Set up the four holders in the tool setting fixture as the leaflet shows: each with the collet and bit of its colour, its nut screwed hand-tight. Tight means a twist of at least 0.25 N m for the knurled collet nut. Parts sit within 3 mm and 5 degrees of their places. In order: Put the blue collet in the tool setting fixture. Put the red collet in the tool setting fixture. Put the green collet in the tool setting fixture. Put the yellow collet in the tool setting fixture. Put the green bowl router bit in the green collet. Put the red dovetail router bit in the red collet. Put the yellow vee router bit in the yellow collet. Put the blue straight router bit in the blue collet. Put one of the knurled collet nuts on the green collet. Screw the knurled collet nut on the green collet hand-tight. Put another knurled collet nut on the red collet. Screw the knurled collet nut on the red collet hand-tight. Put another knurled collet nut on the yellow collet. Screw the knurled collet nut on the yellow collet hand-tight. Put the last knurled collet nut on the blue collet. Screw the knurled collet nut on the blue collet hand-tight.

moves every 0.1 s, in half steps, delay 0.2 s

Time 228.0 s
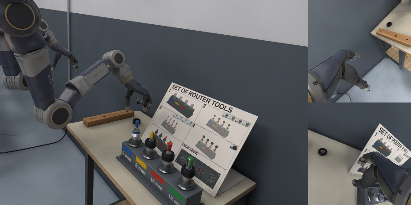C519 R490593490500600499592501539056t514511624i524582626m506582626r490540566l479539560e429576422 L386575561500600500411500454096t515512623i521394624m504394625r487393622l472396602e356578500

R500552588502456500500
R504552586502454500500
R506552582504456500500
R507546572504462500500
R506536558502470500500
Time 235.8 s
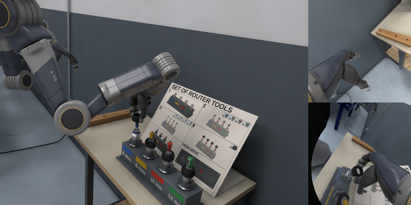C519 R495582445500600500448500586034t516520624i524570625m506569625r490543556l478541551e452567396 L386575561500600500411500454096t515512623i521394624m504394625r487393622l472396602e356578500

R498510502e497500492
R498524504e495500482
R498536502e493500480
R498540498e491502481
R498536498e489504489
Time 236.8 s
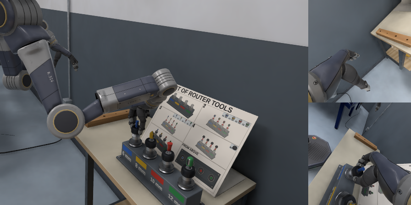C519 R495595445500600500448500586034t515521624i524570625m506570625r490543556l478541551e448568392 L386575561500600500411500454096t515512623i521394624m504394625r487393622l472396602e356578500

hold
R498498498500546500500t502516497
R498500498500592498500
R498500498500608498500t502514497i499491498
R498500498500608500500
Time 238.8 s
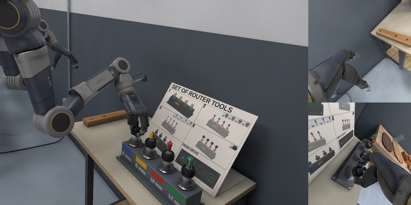C519 R495596445501600500563500423037t514519624i524572625m506572626r490543556l478541551e434576409 L386575561500600500411500454096t515512623i521394624m504394625r487393622l472396602e356578500

R498500500500524500500t501496500i500505500m500506500r500499502l500499502e472500558
R498500498500524500500t500498500r500499504l500499503e478496558
R498500498498524500500m500502500r500497505l501497504e482494553
R498500498500524500500r500499506l501499505e485490551
R498500498500518500500i499500500r500500504
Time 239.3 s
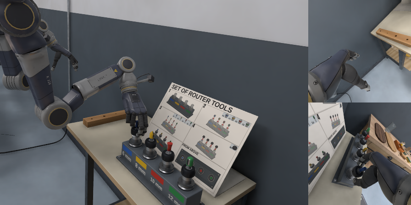C519 R495596445501600500545500411047t515516624i524577625m506578626r490541560l478540554e427576424 L386575561500600500411500454096t515512623i521394624m504394625r487393622l472396602e356578500

Rr500501503l500500503
R500500496500470500500r500500502
R500500496500422502500r500500502l500500502
R498500496500396502500
R496500498502392500500r500500501
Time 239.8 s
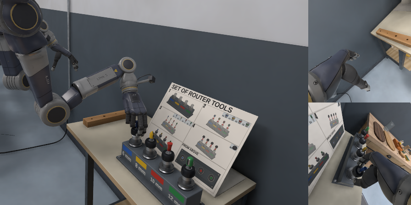C519 R495596445500600500561500421047t515516624i523577625m506578626r490541565l479539559e422577422 L386575561500600500411500454096t515512623i521394624m504394625r487393622l472396602e356578500

R498500500502392500500
R500498500502390500500
R500498498502394498500
R498498498502398498500
R498498498502402500500
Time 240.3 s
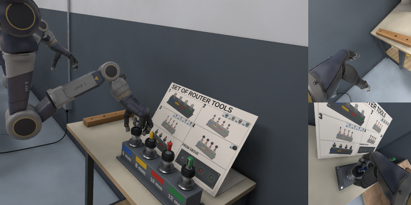C519 R495596445499600499600501502047t515516624i523577625m506578626r490541566l479539560e411579407 L386575561500600500411500454096t515512623i521394624m504394625r487393622l472396602e356578500

R500498498502402500500
R500500500502400500500
R500500500502396500500
R500498498502392500500
R500496498502390500500e597480543
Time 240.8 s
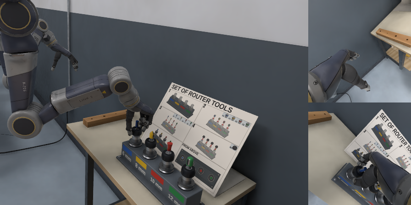C519 R495596445500600499549501587047t515516624i523577625m506578626r490541566l479539560e418579412 L386575561500600500411500454096t515512623i521394624m504394625r487393622l472396602e356578500

R500498498500402500500t500505500i500495500m500494499
R498498498500430500500
R498496498500452500500i500495500m500495500e544486495
R498496500500460500500t500504500i500495500m500496500e538490467
R500498500500462500500t500499500i500495500m500496500e540490445
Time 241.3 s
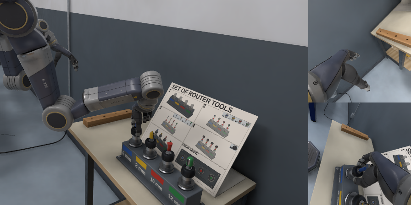C519 R495596445501600500477500597038t515519624i523573625m506573625r490541566l479539560e435575418 L386575561500600500411500454096t515512623i521394624m504394625r487393622l472396602e356578500

R500500498500464502500t499500500i500499500m501500500e540488441
R498502498500474502500t499506499i500498499m500498499r500500499l500500499e529488458
R498500498500488500500t500513498i500495499m500496499r500500497l500500497
Rt501515497i499492498m500493498l501500497
R498498498500500500500t501511498i499493498m500494498r500500497
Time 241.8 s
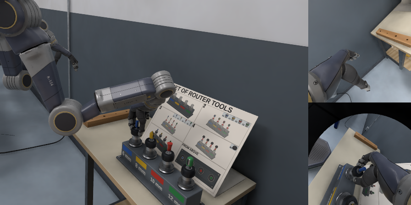C519 R495596445500600500448500586036t515520624i524571625m506571625r490541565l478539558e444572406 L386575561500600500411500454096t515512623i521394624m504394625r487393622l472396602e356578500

Rt501508499i499494499m500495499r500500497l501501498
R498498498500530500500l501501498
R498500498500574500500m500496499r500500497l500500498
R496500498500600500500l500500498
R496500498500608500500t501510498m500495498r500501497l500500498
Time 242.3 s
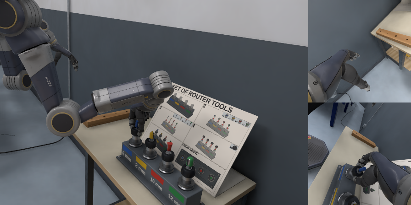C519 R495596445500600500472500596035t515520624i524571625m506571625r490541560l479540555e438575407 L386575561500600500411500454096t515512623i521394624m504394625r487393622l472396602e356578500

R498500500500608500500t502512498l500501498
R498500500498608500500t503513498i499493499m500494498r500501498l500501498
R498500500498608500500t503514497i499493498m500493498r499501498
R496500500500606498500l500501499
R496500500500602498500r499501499
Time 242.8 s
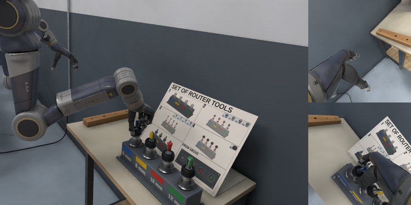C519 R495596445499600500567501574035t514521624i524571625m506571625r490542557l479541552e414579406 L386575561500600500411500454096t515512623i521394624m504394625r487393622l472396602e356578500

R498500500500600498500t504513498r500501499
R498500500498600498500
R498500500498602500500
R498500502500604500500
R498500502500606500500
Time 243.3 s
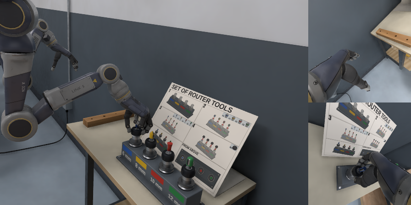C519 R495596444500600500599500487035t515521624i524571625m506571625r490543556l478542551e412579405 L386575561500600500411500454096t515512623i521394624m504394625r487393622l472396602e356578500

R498498502498598500500t501509499i500495500m500496499
R498498502498568500500t500502500i500499500m500499500
R498498500498542500500t500499500i500501500m500501500
R498498500498530500500t501498500i500503500m500502500
R500498500500528500500t502497500i500504500m500503500
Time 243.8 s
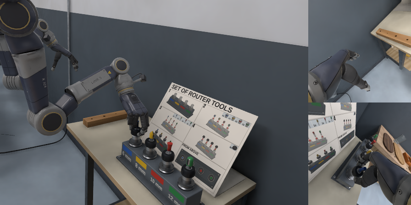C519 R495596445501600500564500423037t513519624i524572625m506572625r490543556l478542551e427577414 L386575561500600500411500454096t515512623i521394624m504394625r487393622l472396602e356578500

R500498498500528502500t501496500i500504500m500503500e501494540
R500498498500528502500e484494559
R496500500500526500500t500499500m500503500r500498504l501498502e480490559
R496500500500522500500i500501500r500499504l501497503e487490545
Rr500498507l500498505
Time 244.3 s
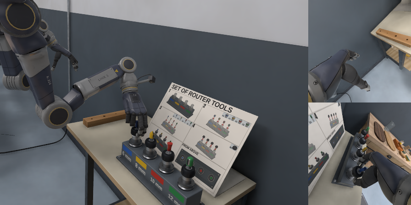C519 R495596445500600500542500409046t515516624i524577625m507576625r490542557l478541552e426576425 L386575561500600500411500454096t515512623i521394624m504394625r487393622l472396602e356578500

R500500496500478500500
R500500496500432500500r500500504l500500502
R498500496500402500500r500500502l501500502
R498500498500392500500r500500502
R498500498500390500500l500500502
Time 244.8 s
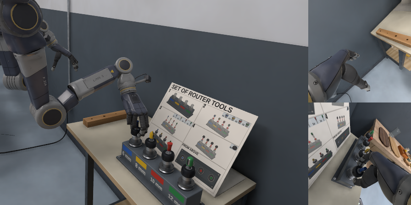C519 R495596445500600500573500432046t515516624i524577625m507578625r490541564l478539557e419578418 L386575561500600500411500454096t515512623i521394624m504394625r487393622l472396602e356578500

R498500500502390500500r500500501l500500502
R500498500502394500500
R500498498502398498500
R500498498502400498500
R500498498502402500500
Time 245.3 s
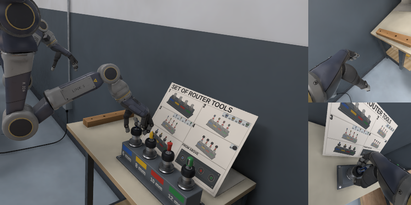C519 R495596445499600499596501526046t515516624i524577625m506578625r490540566l479539559e408579406 L386575561500600500411500454096t515512623i521394624m504394625r487393622l472396602e356578500

R500498500502400500500
R500498500502396500500
R500500498502394500500
R500498498502392500500
R498498498500398502500t500505500i500495500m500495500
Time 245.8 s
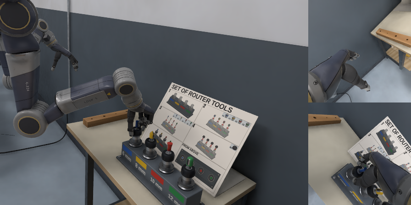C519 R495596445500600499543500590046t515516624i524577625m506578625r490540566l479539559e417579412 L386575561500600500411500454096t515512623i521394624m504394625r487393622l472396602e356578500

R498498498500422502500
R498496498500448500500t500505500i500495500m500495500
R500496498500460500500t500499500i500495500m500495500e537490481
R500498500500462500500i500495500m500495500e539492451
R498500498500464500500i500499500m500494500e538488439
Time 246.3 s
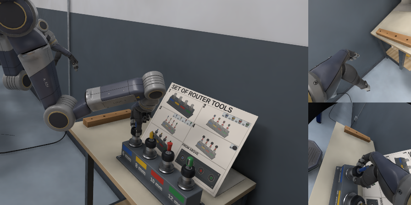C519 R495596445501600500467500594038t515519625i524572626m506572626r490540566l479539559e438574416 L386575561500600500411500454096t515512623i521394624m504394625r487393622l472396602e356578500

R498500496500472500500t500506499i499497499m500498499e531488452
Rt500512498i499495498m500497498r500500498l500501498
R496500496500518502500t501516497i499492498m500494497r500500497l501500497
R496500498498562500500i499491498r500500497l501501497
R496500498498596500500r500500497l501501498
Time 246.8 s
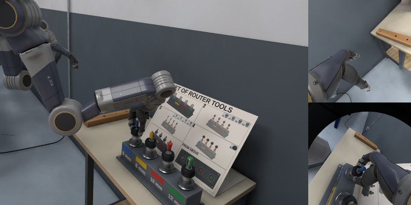C519 R495596445500600500454500589035t514520624i524571625m506570625r490540564l479539558e443573407 L386575561500600500411500454096t515512623i521394624m504394625r487393622l472396602e356578500

R496500498500610500500t503513498r500500497l501500498
R498500498500612500500t504513498r500500497l500500498
R498500498500610500500
R496500498500610500500t505513498r500501497l500500498
R496500498500608498500
